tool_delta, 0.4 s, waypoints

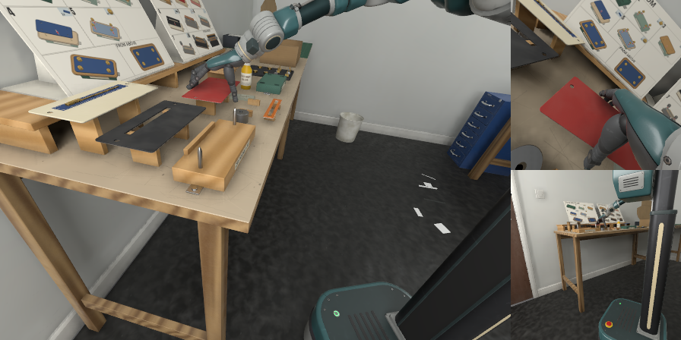R -102 232 709, -17 99 3, -98 -17 11, 96, tips 2 -14 120, 23 123 116, 4 114 119, -14 113 117, -28 115 94. Base. Camera 1075, 5 57 82, 100 -8 0

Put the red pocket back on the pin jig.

R529492473499500500500t500509503i500501500m500495501r500495502l500500500 B500500500
